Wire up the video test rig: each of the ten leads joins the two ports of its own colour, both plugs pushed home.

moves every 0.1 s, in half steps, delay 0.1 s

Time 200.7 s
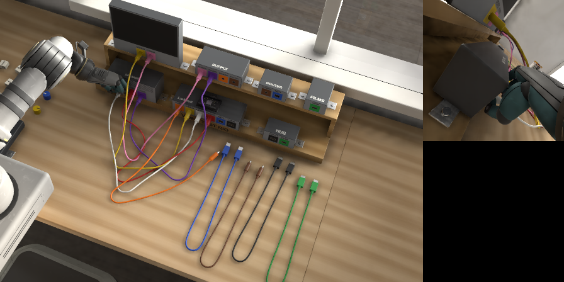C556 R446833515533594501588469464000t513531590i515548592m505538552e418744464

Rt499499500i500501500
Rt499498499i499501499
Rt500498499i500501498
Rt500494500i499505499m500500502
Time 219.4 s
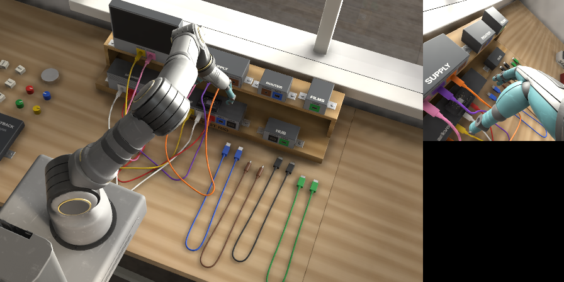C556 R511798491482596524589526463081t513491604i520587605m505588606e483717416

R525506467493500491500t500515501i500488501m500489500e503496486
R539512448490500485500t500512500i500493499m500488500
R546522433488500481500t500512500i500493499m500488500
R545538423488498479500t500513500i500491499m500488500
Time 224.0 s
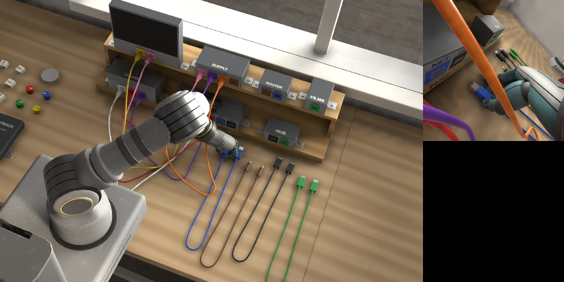C556 R521839469504599510594500466007t513529604i520551605m506546605e492732421

R492460501498502498500
R478448500495506492500
R460452500493510489500
R448466507493510491500
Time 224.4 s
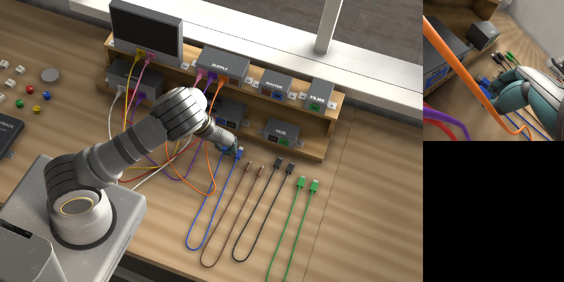C556 R519833469505599509594498465007t513529604i520551605m506547605e490728421

R449482511
R467494509
Re500504504
hold
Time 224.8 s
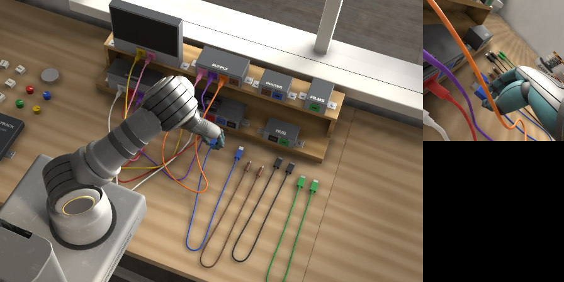C556 R511829470510599505592493461007t513529604i520551605m506547605e486725424

hold
hold
R503502510504494498500
R506502521506488495500
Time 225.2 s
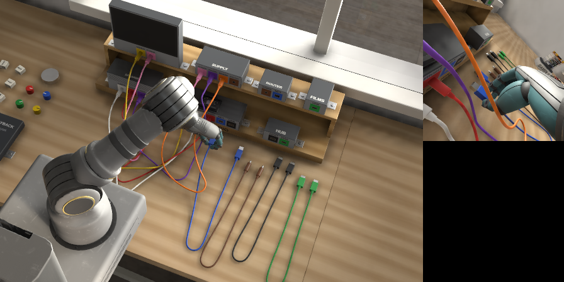C556 R510829471510599505592493461007t513529604i520551605m506547605e487726424

R509502533506488497500
R514502539
R514500537502498500500
R511500529
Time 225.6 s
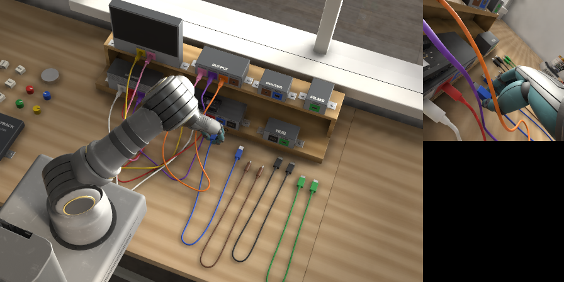C556 R512829476511599509594493466007t513529604i520551605m506547605e487727426

R506498518
hold
hold
hold
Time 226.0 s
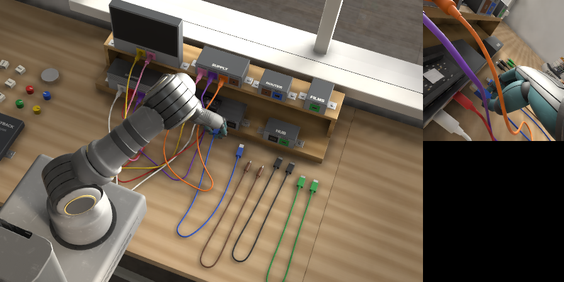C556 R513829479511599509594493466007t513529604i520551605m506547605e487729427

R503500506
R503500510
R503500514
R501498514
R501498514
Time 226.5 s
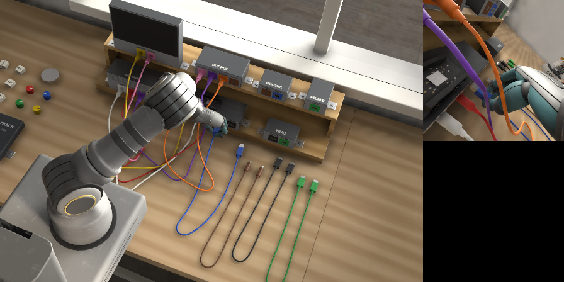C556 R514830481511599509594493466007t513529604i520551605m506547605e487729428

R501498512
R501500512
hold
hold
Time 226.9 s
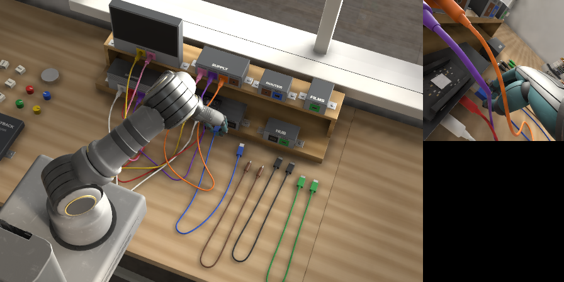C556 R514829482511599509594492466007t512529604i520551605m506547605e487730429

R501498510
hold
hold
R498498504
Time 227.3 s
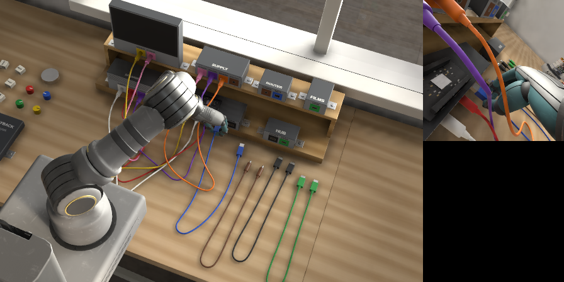C556 R514829482511599509594492466007t512529604i520551605m506547605e487730429

R498498498e505498489
R497500492
R497500488
R499500488t502519493m499490495
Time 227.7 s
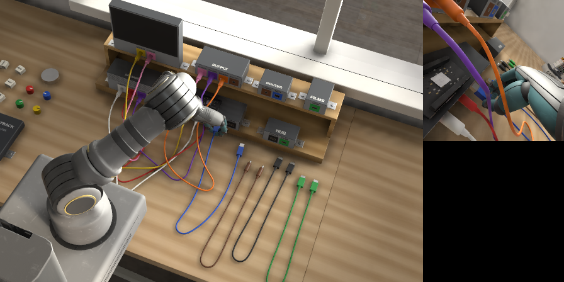C556 R513829481511599509594493466007t513529604i520551605m506547605e487730428

hold
hold
R500500500
hold
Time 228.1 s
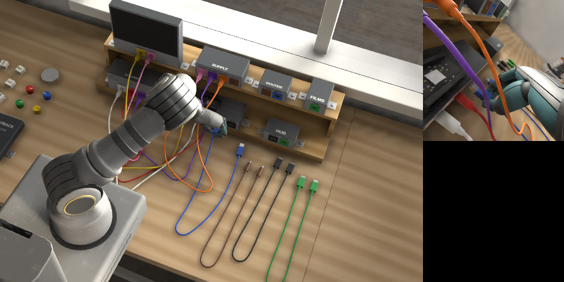C556 R513829480511599509594493466007t513528604i520551605m507547605e487729427

Rt501516494i499493498m498492496
R500500502498504498500
R503500506496508496500
R503500510496508496500
R503500512
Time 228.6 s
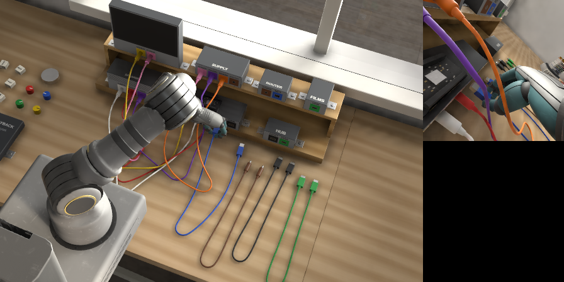C556 R513830480513599507593491464008t513529604i520551605m506547605e487731429

R503500514
R501500512
R501500510
R501498506500500500500t502517494m499491496
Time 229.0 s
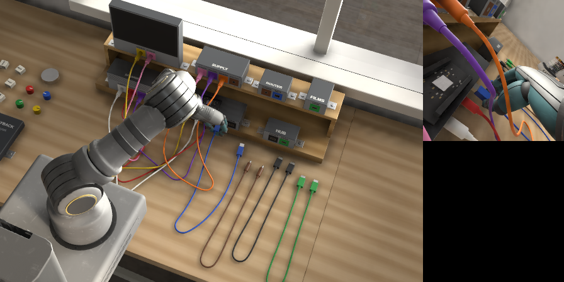C556 R514830482513599506592490462008t513529604i520551605m506547605e487732431

Rt502519493i498491497m499490495
Rt502521492i498490497m499489495
Rt502522491i498489496m499488494
R499500506
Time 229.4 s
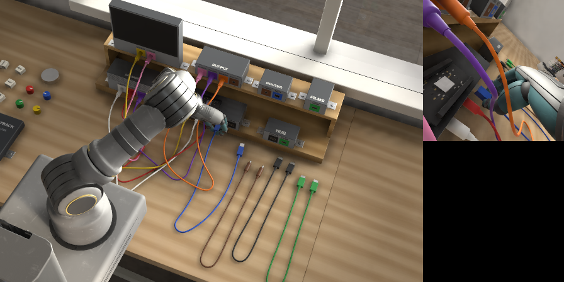C556 R514830482513599506592490462007t513529604i520551605m506547606e487732431

R499500510
R498498518
R498498522
R499498526
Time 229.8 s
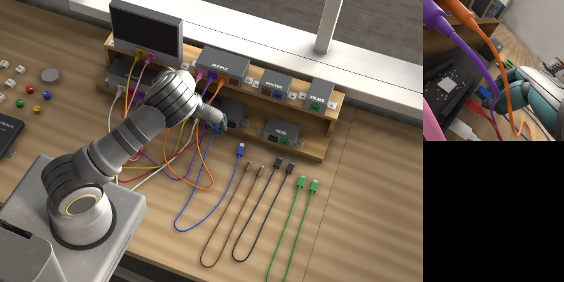C556 R514830484513599506592490462007t513529604i520551605m506546606e487733432

R501498528
R503498530
R505498530
R503498528
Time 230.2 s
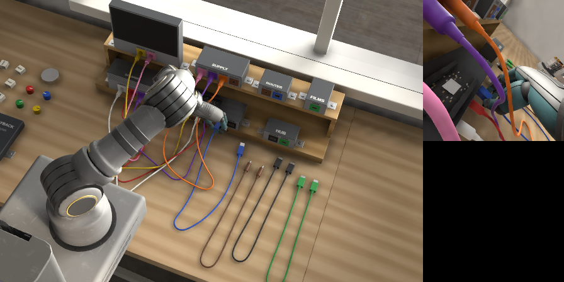C556 R514830484513599505592490461007t513530604i519552606m505547606e486734433

hold
hold
R500498516t504526488i498485494m499485492
R499500510502498500500t507539474i497477489m498478486
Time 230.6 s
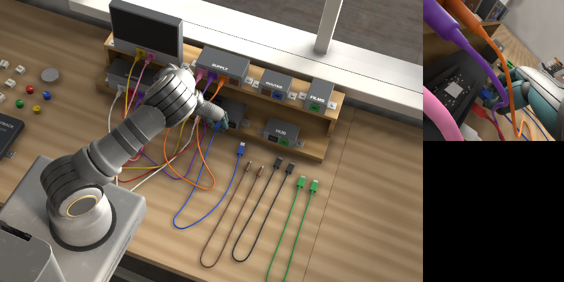C556 R515830485513599505592490461007t512530604i519552606m505547606e486734433

R500500504500500500500t510546463i496472485m498473481
R502500498
R502500498t507537476i498479490m499480487
Rt502514494i499492497m500495496
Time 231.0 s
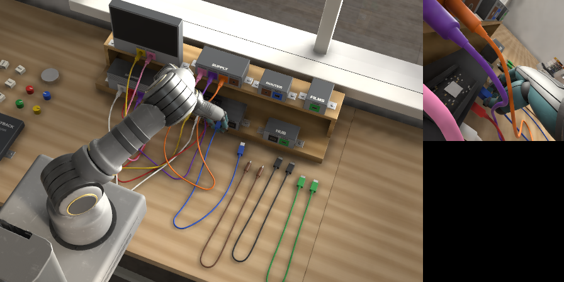C556 R515830485513599505592489461006t513531604i519552605m505547606e486733433

Rt500495500i501502499m500507499
Rt500492501i503503500m501508500
Rt500492501i502503500m500508500
Rt500493500m500506500
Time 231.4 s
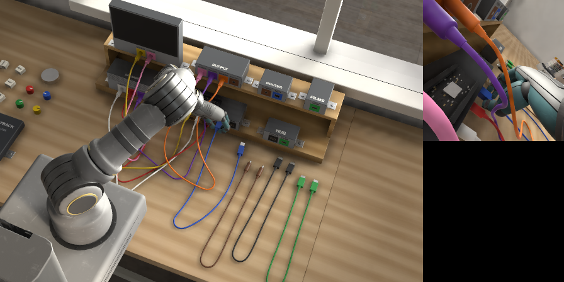C556 R515830485513599505592490461015t512526604i520554605m505553605e486733433

Rt501495500m500501500
R498498498
R495488490i500499500
R490476479t500497501
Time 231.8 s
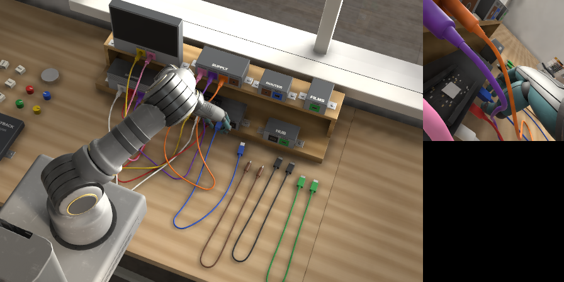C556 R515829484513599505592490461020t513523604i520556605m505556605e486733432

R486464463e497462468
R481458452e494454458
R480458444t500501500
R478462442t500502500
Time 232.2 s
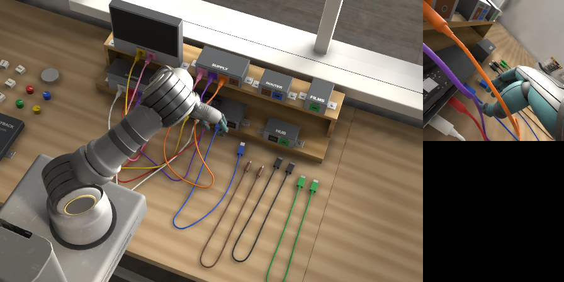C556 R511822476513599505592490461022t513520605i520555605m505555605e485724425

R481470448t500503500
R484478459
R492488477
R497494490
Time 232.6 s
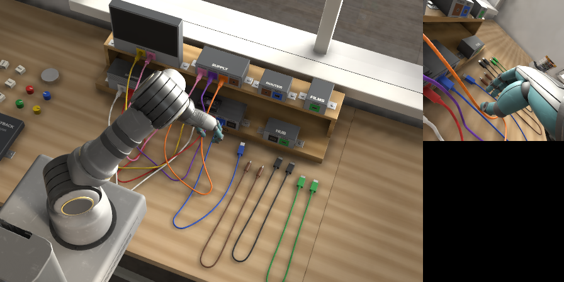C556 R509818469513599505592489461020t513523605i520555605m505555605e482718421

hold
hold
hold
R522496496500500502500t499497500i500503500m500503500
R545492489
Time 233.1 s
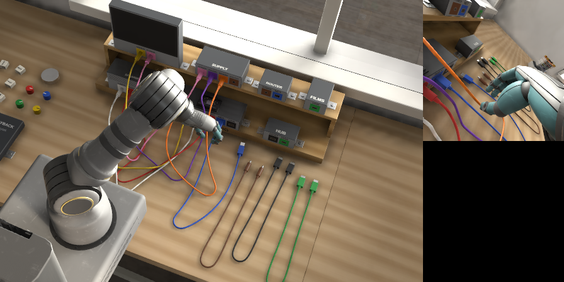C556 R508818468513599505592490461019t513523605i520555605m505555605e481717420

R576490480500502504500e513500467
R600490474503502506500t500499500e518504462
R618490470503504508500e524510459
R624494470505504508500e525516465
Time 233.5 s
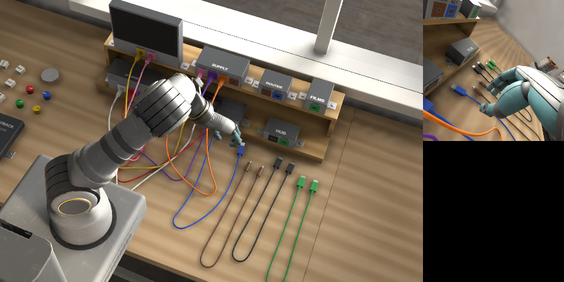C556 R525816464510599506591494460025t513520605i520558605m505558605e484718413

R626502469505504506500e531528471
R624512471505504506500e536540476
R610532475504504504500e541552486
R590550479504504504500
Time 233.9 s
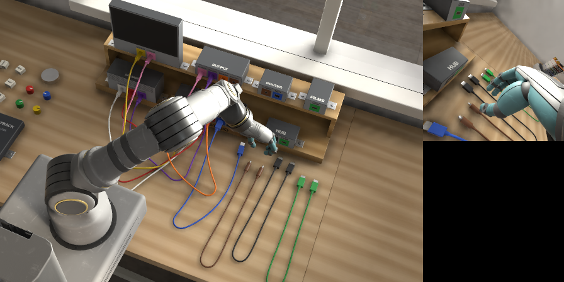C556 R545817459506600508591498458025t513520605i520558605m505558605e489722409

R559560486
R531554493
R510536499
hold
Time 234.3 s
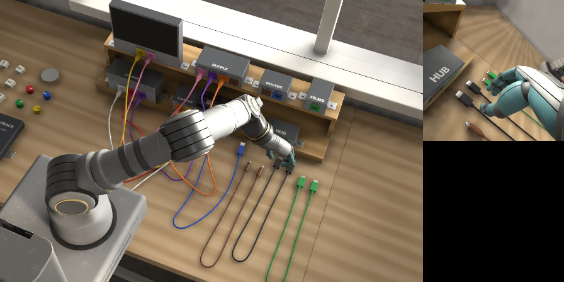C556 R555827457504599509590500456025t513520605i520558605m505558605e495732410

hold
hold
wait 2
R503514512
R504530520
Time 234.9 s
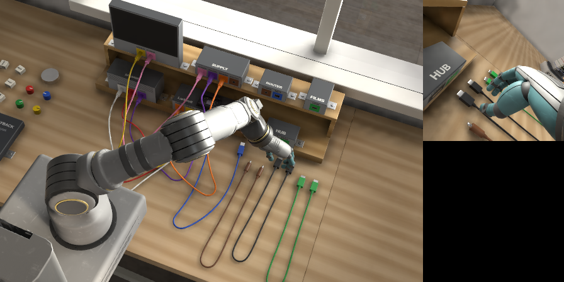C556 R555828457505599509590500456025t513520605i520558605m505558605e495732410

R504544522500498502500
R504546516
R503540508
R500532502
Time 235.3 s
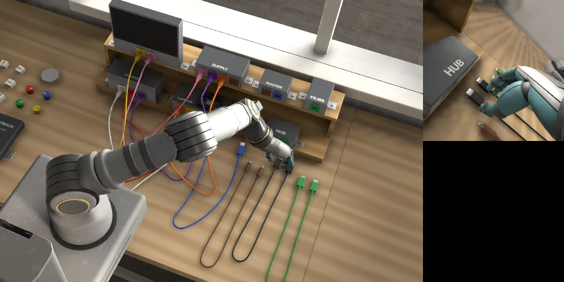C556 R556834460504600509590500457025t513520605i520558605m505558605e497738413

R500520500
hold
hold
hold
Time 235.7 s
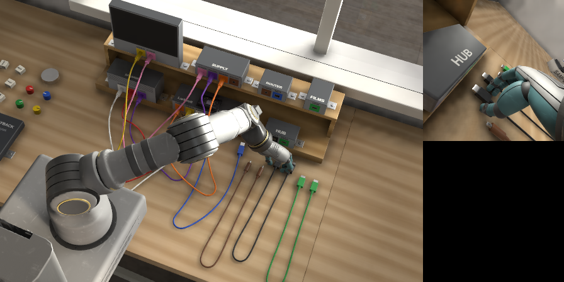C556 R556839460504599509590500457025t513520605i520558605m505558605e498741415

Rt500506500i500495500m500496500
hold
Rt500506500i500495500m500496500
Rt500506500i500495500m500496500
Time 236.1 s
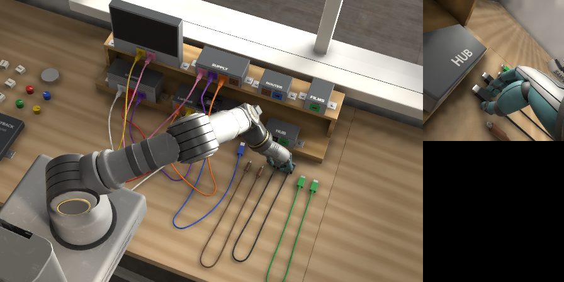C556 R556839460504599509590500457016t513525605i521553605m505555605e498741415

Rt500501500i499499500m500496501
Rm500496501
hold
Rt501511497i499494498m500497498
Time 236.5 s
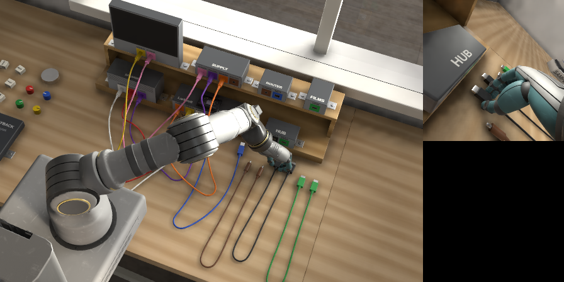C556 R556839460504599509590500457015t512525605i520553606m505552606e498741415

Rt502520493i499490497m500494496
Rt503525490i499488496m499491495
Rt503522491i498487496m499493497
Ri498488496
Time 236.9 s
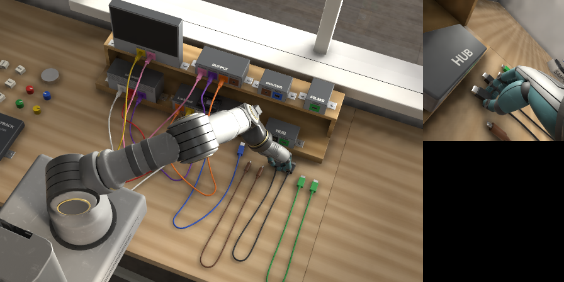C556 R556839460504599509590500457009t512529604i521552605m505550604e498741415

R500502500m500493497
hold
hold
R498480500e499490490
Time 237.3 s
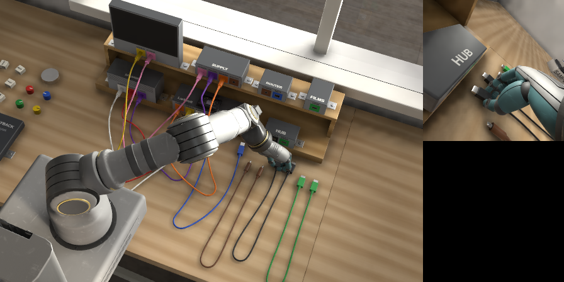C556 R556839460504599509590500457009t512530604i521552606m505550604e498741415

R494458501
R482428498500502498500
R462414498498504496500
R431422497498506496500
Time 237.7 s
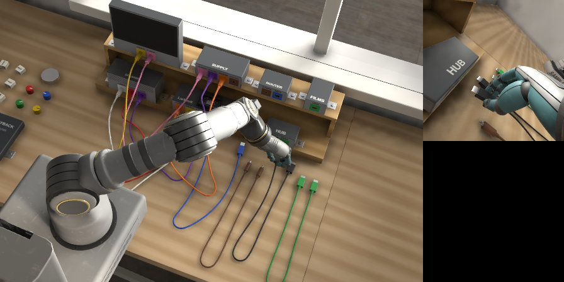C556 R553828460505599509590499456009t512530604i521552606m505550604e495733412

R405444499495510494500e464436498
R388478503493510495500e469458511
R380504510493510495500e479478526
R383522520496508496500e486496538
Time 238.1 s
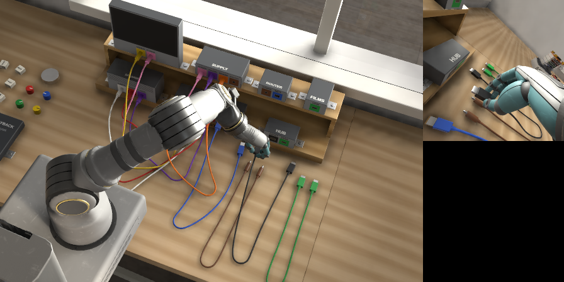C556 R537822460509599506588495452009t512530604i521552606m505550604e490724412

R392528529498506498500e492508543
R414526529
R440520524498502500500
R467512513
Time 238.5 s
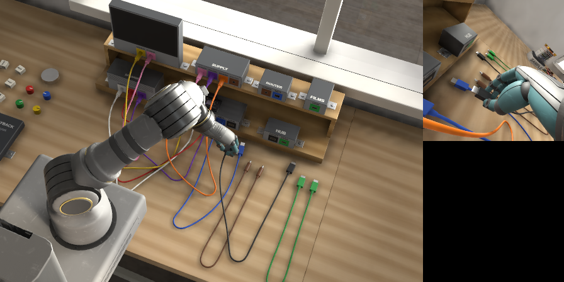C556 R518827465511599505586493449009t512530604i521552606m505550604e488725420

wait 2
R500500500
hold
R500500504
R506504516500502498500
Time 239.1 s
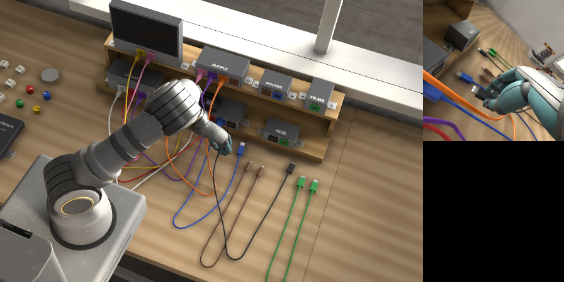C556 R516827466511599504586493449009t512530604i521552606m505550604e488726422

R511510531500504496500
R517510545
R517508551502502496500
R517502545
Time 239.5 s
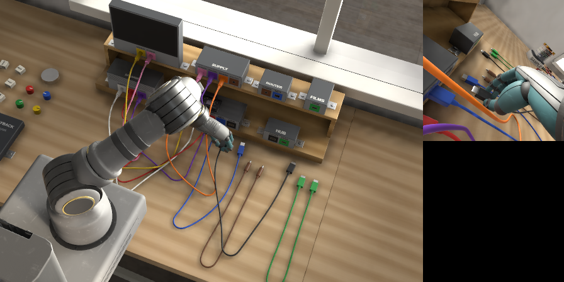C556 R518829470512599504585491447009t512530604i521552606m505550604e488729425

R513500533
R508500517500500500500
R505500508
hold
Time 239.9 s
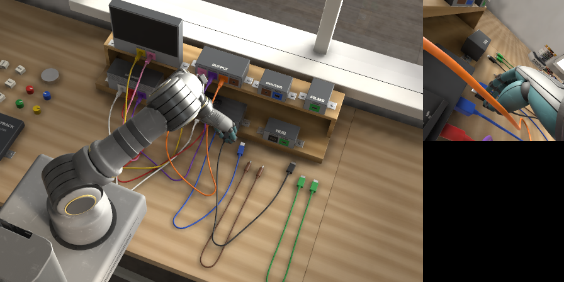C556 R520829477514599504584491447009t512530604i521552606m505550604e488732429

hold
hold
R501498510e504508502
R502496518
R504498522
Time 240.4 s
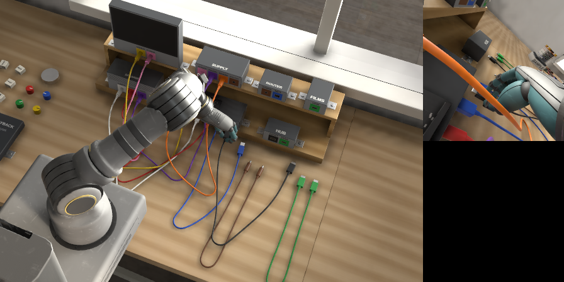C556 R520829477513599504584491447009t512530604i521552606m505550604e488733429

R504498520
R504498516
R503500514
hold
